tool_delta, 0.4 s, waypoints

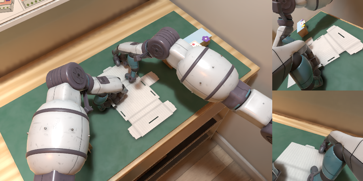R -72 770 587, -30 94 -18, -59 -3 81, 34, tips 30 17 133, 25 89 135, 9 54 93. L -105 764 433, -2 100 -1, -79 -3 -61, 3, tips 24 -40 132, 27 -73 133, 8 -54 88. Base. Camera 1579, -2 84 54, 100 2 0

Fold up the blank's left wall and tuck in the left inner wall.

R497498511500500500504t498497500i499501501m500500500 L499497500499500500497t501491497i501506498m500500495 B500500500
